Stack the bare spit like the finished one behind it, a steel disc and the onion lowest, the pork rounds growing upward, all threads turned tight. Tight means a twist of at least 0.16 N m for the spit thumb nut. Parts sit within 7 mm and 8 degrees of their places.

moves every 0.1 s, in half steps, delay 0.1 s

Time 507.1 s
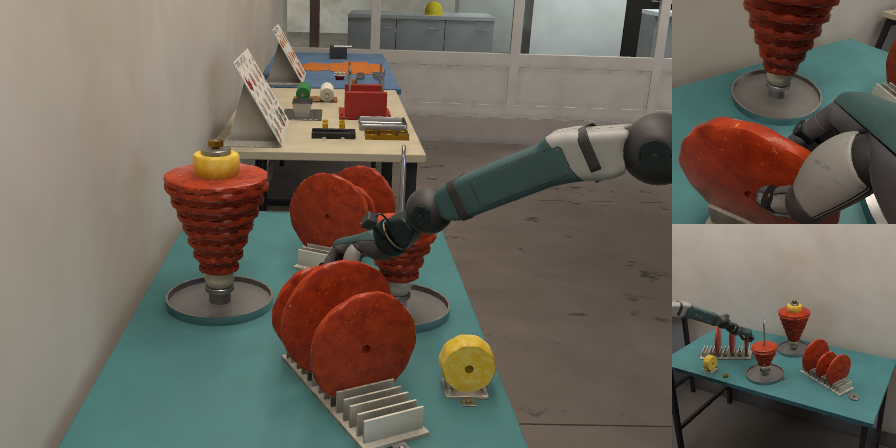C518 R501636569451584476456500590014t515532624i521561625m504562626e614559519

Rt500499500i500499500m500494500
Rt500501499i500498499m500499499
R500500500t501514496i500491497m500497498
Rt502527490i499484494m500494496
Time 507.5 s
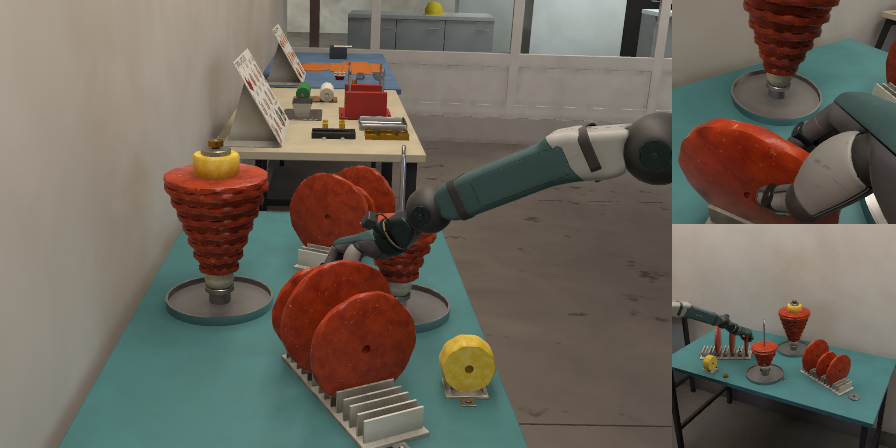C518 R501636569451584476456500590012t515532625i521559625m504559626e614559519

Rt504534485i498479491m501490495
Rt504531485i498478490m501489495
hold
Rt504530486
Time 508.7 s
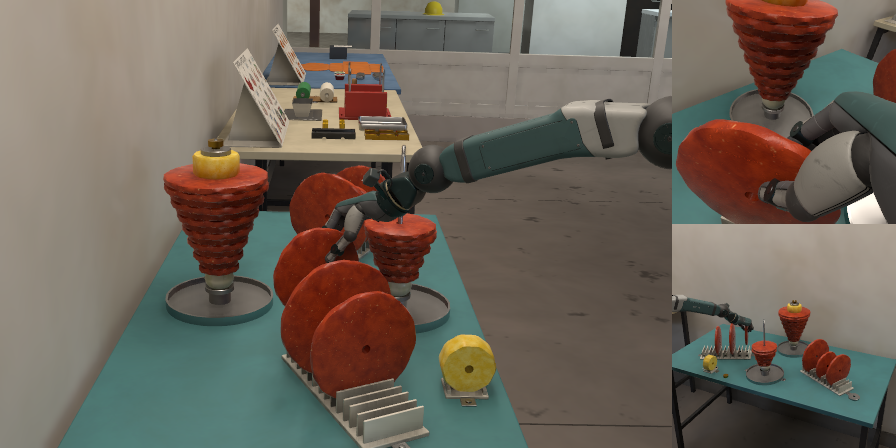C518 R502616570449583476459501591007t516536624i523557625m505559625e617553517

R539456537468542524500
R540462536469542525500
R542464537469542525500
R540466538469540525500
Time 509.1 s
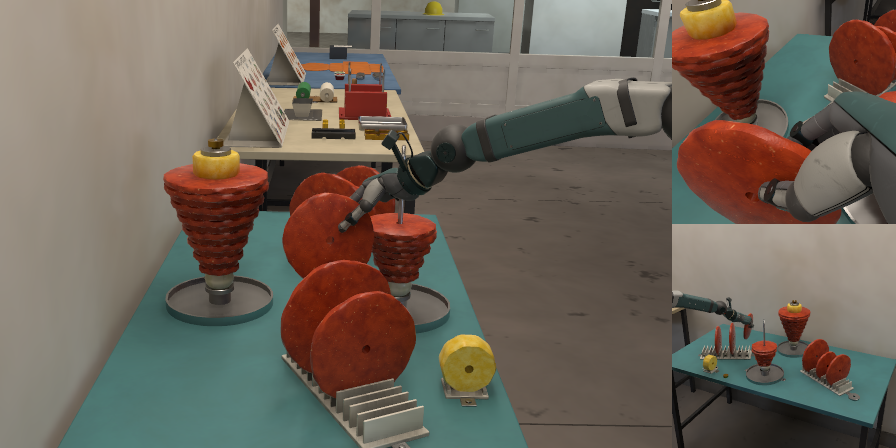C518 R509607578430567477485517597007t515536624i523557625m505559625e624546517

R540466538467540527500
R540464536467540527500
R540464536467540529500
R539464537467540529500
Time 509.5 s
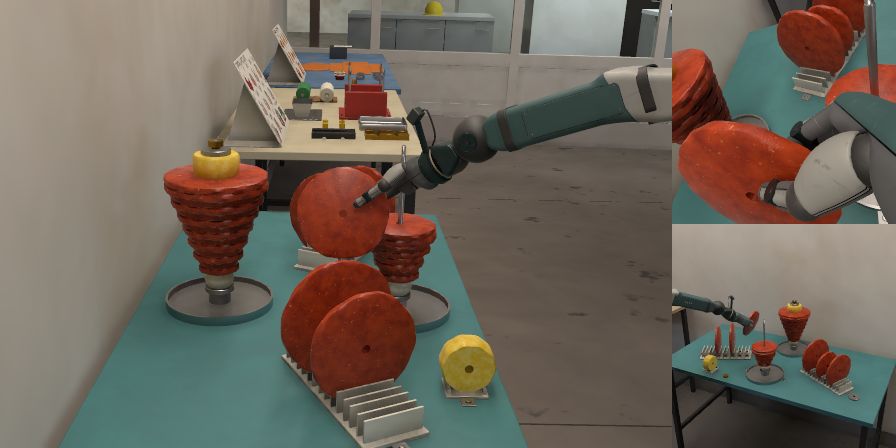C518 R516599585413548486507538592007t515536624i523557625m505559625e630540517

R539466537467538529500
R538464535469538530500
R539464534468538531500
R538464535468538531500t505530486
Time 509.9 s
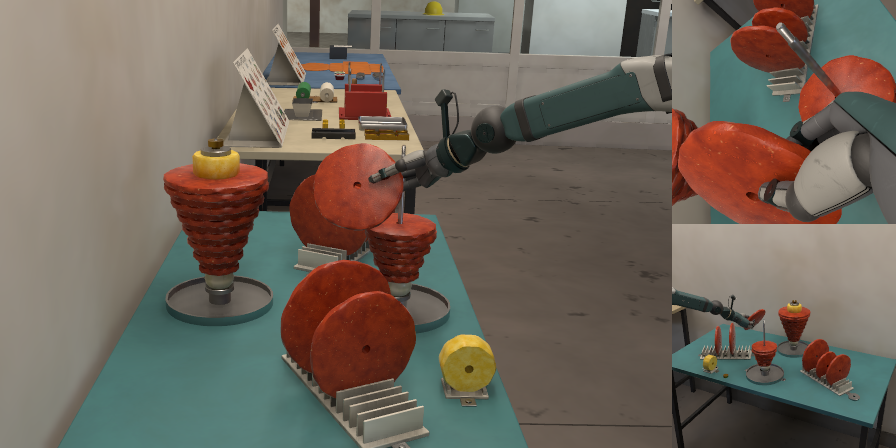C518 R524590594403525506521564574007t515536624i523557625m505559625e637536516

R538464535468536531500
R536464536469536533500
R537464533467536534500
R535464534468536535500
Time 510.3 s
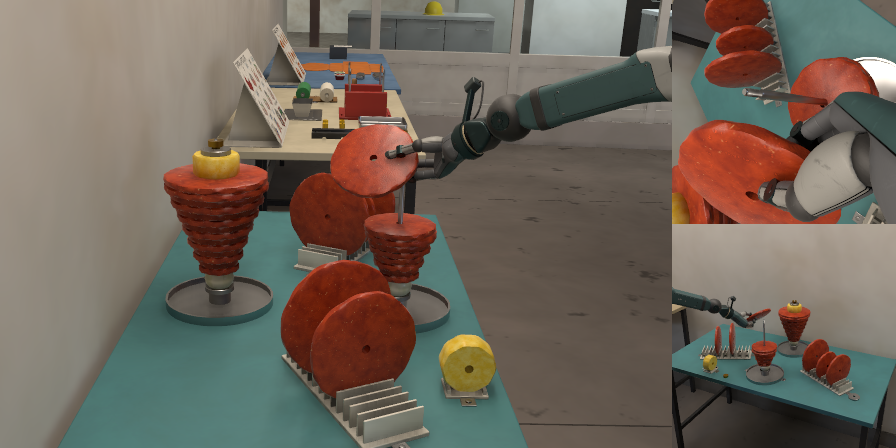C518 R531584601403508525521581555007t516536624i523557625m505558625e640534516

R536462536468536535500
R535462534468534535500
R534462533470534534500
R531466532472532533500
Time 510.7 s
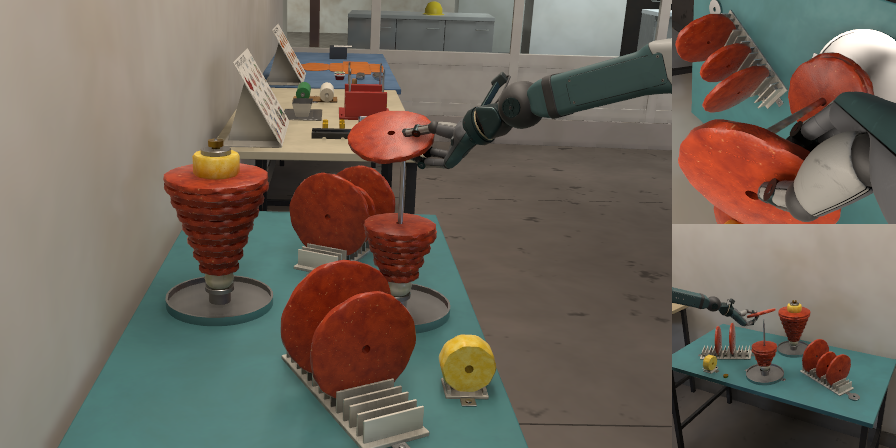C518 R538576609412494548510595531007t516536624i523557625m505558625e643532515

R524492525479522523500
R513518516488514515500
R506522506
R503510501
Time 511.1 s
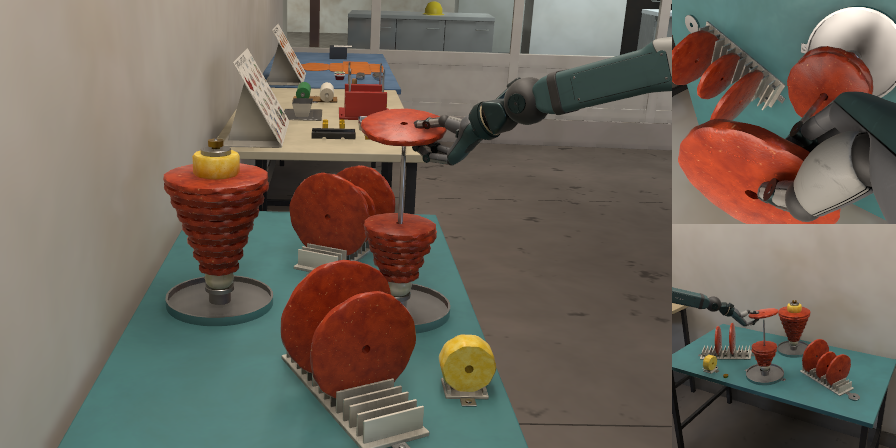C518 R542576614422488561499598517007t516536624i523557625m505558625e644532516

R502498499
R500498500500500500500
hold
hold
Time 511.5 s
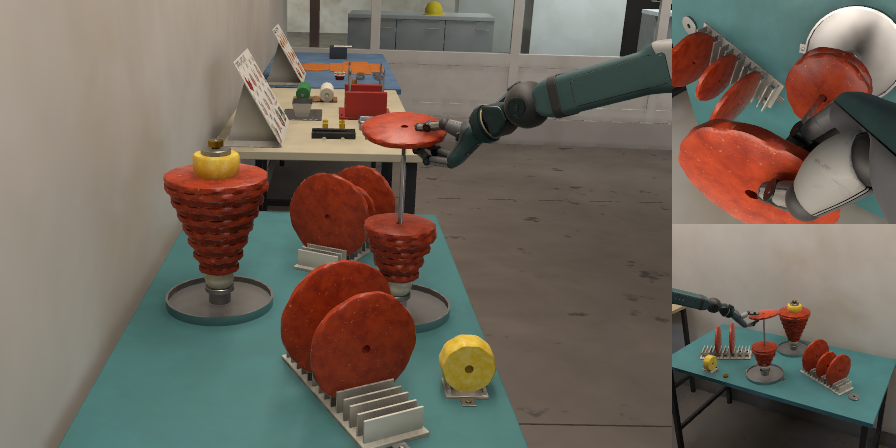C518 R543576614422488561499599517007t516536624i523557625m505558625e644532516

R502500499497500495500
R502504499492500491500
R503510501491500489500
R503512501491500489500t506531486i497478490
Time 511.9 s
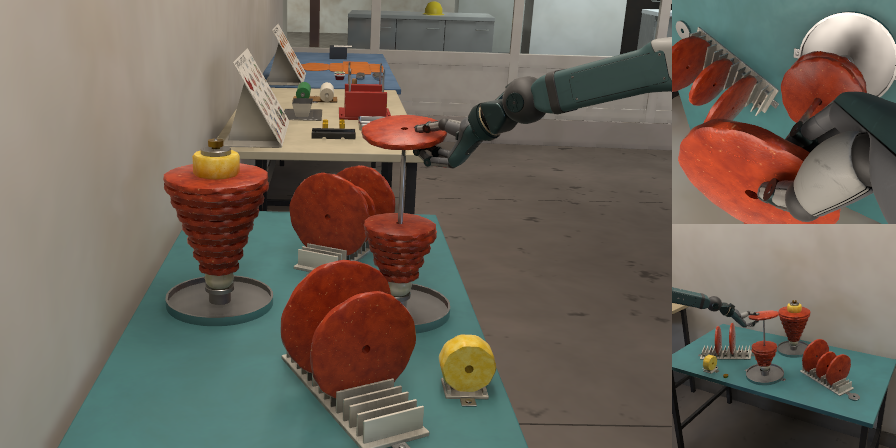C518 R543577614421494561503599513007t516536624i523557625m505558625e644532516

R502508499
R502502499
hold
hold
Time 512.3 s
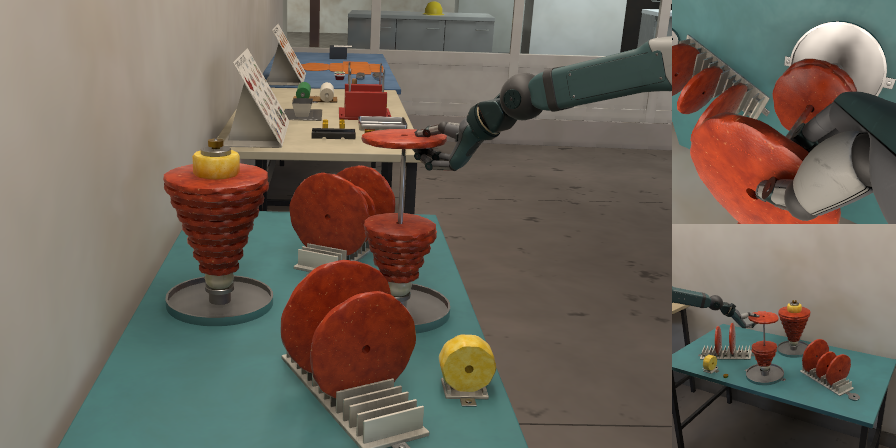C518 R543579614421499561507599510007t518536624i519558626m505556625e643532517

R500500500t503530485m500492496
R500506500
R500510500
R500512500t502530485
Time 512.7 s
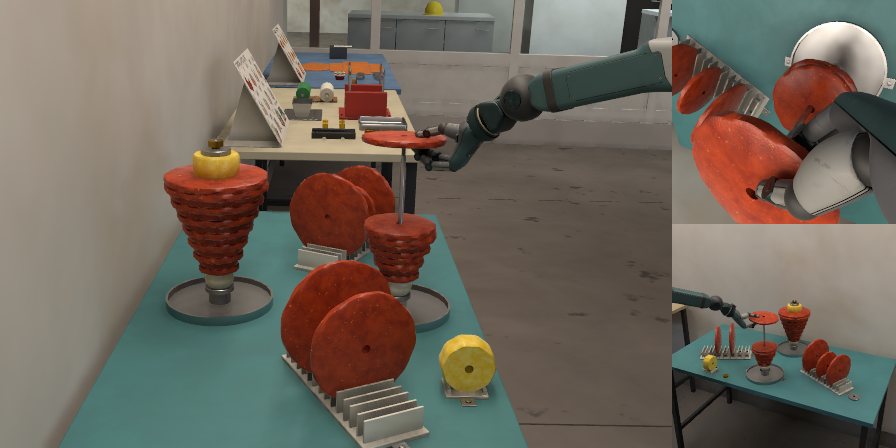C518 R543580614421499561507599510007t518536624i519558626m504556624e643533517

R502510499
R502510499
R502508499t501530486
hold
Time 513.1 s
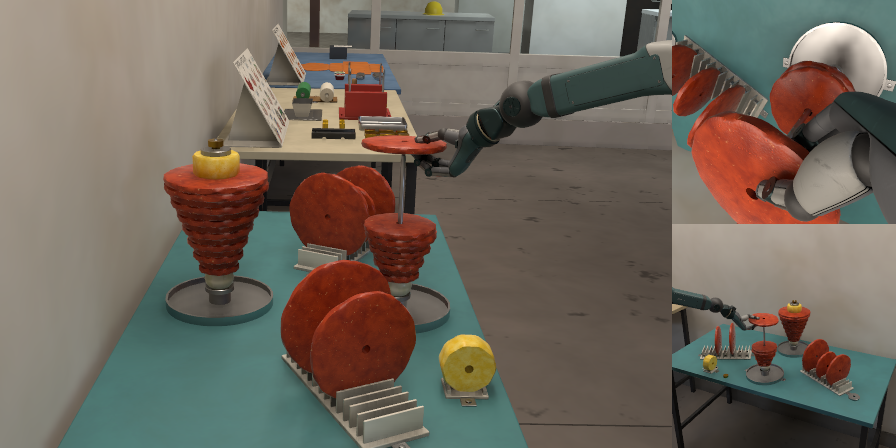C518 R543582614421499561507599510007t518536624i519558626m504556624e643533517

hold
hold
R500516500
R500538500498500501500
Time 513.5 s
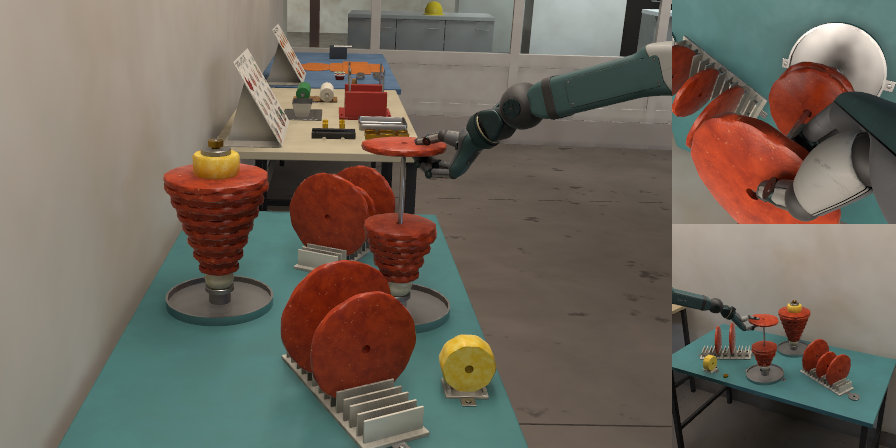C518 R543583614421499561507599510007t517536624i519558626m504557624e643533518

R498556501496500498500
R500562500493500493500
R500568500492500491500t500530486i500477489
R500568500492500491500
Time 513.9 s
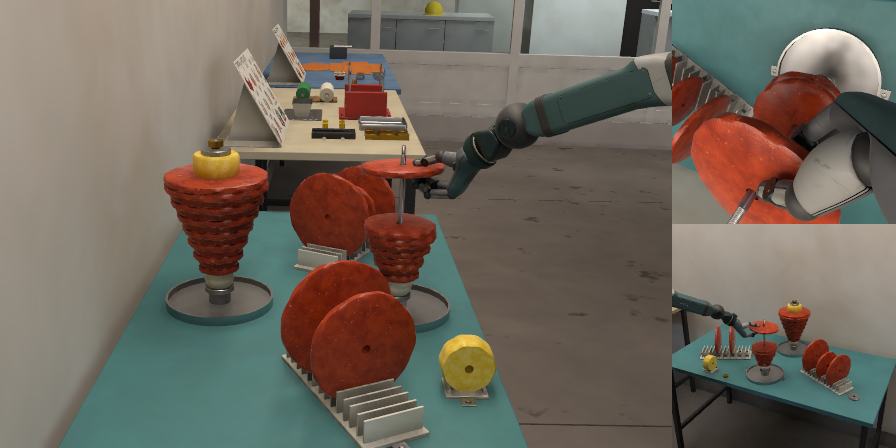C518 R543595614421504562510599507007t517536624i519558626m504557624e640535520

R500562500493500493500
R502548499494500494500t501523490i498483493m500493497
R502528499497500495500t502508498i499495499m500496499
Rt502499500i499502501m500499500
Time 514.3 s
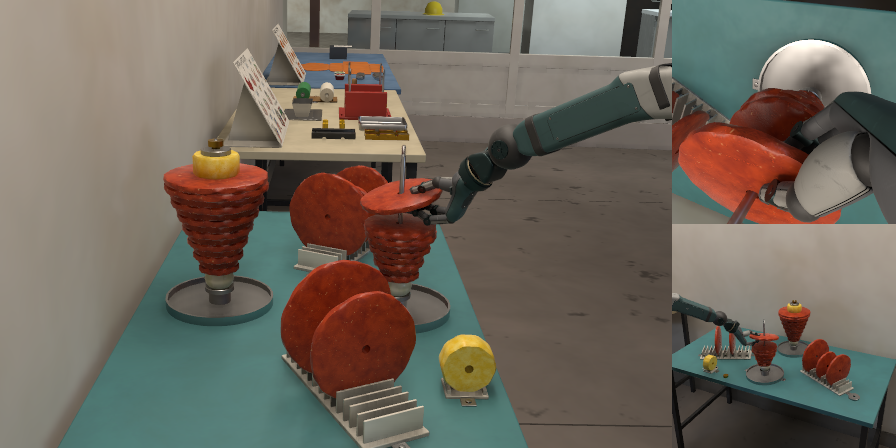C518 R543607614422511561516599501008t515535624i522557626m504559625e637539523

R500500500500500500500t502497500i500504500m500502500
Rt501496499i499505499m500504499
Rt499496500i499505499m500506500
Rt499497500
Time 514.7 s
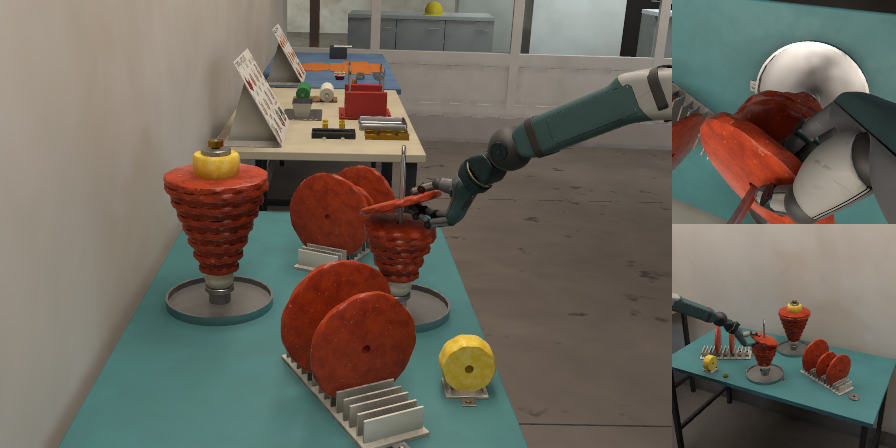C518 R543607614422512561516599501016t517531624i521563626m504562625e637539523

Rt499499500i500501499
Rt499500500i500498499
Ri500497499
Ri500496499
Rm500499499
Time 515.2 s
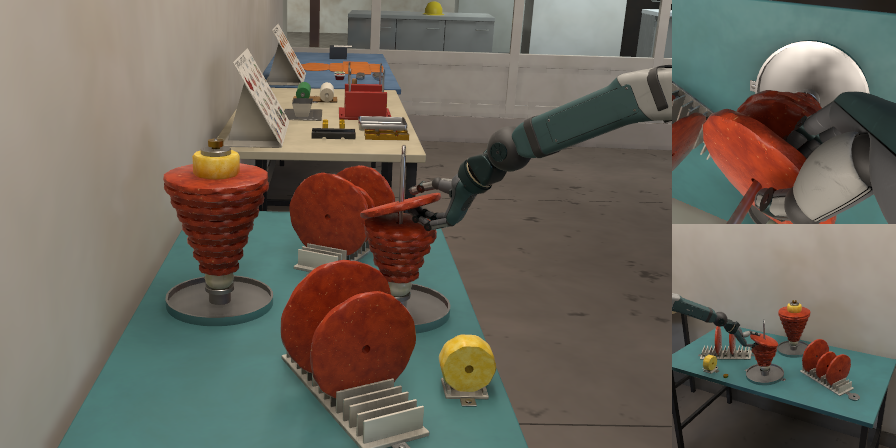C518 R543607614422512561516599501022t515529624i521567625m504565625e637539523

Ri500495499
R503498498t500501500i500498500m500499500
R513502491498500497500t500505499i500497499m500498500
R522508483493500493500t500507498i500496499
R527514480492500491500t500499500i500497500m500499500
R529518478492500491500t500496501
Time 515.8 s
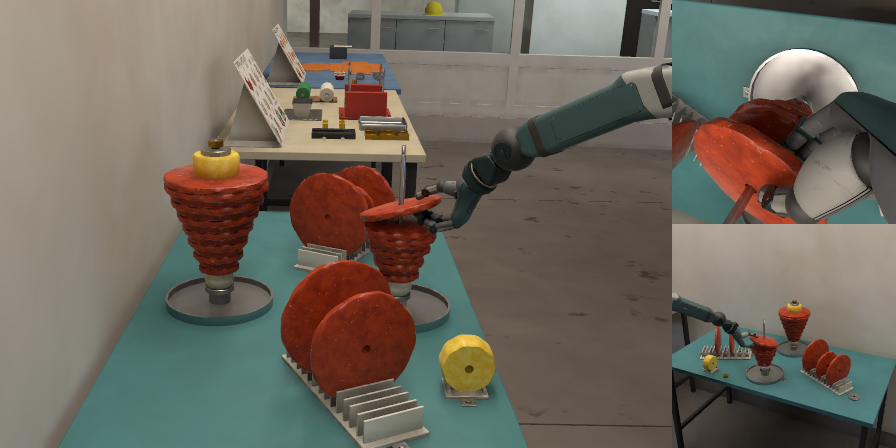C518 R546609612422516561519598498016t515534623i521565625m504564625e638538522

R529520478492500491500
R529520478492500491500m500501500
R529512478491500489500
R532502476491502489500t500497500i500500499m500503500
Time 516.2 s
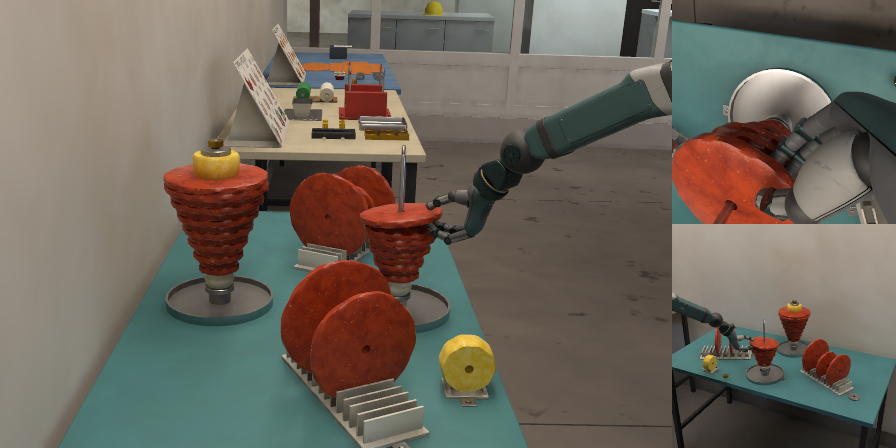C518 R552613607424525560526596492021t515529624i521566626m504565625e641535520

R534480472493502493500m500502500
R534452472i500502500
R526418481499500498500
R513392491499500498500
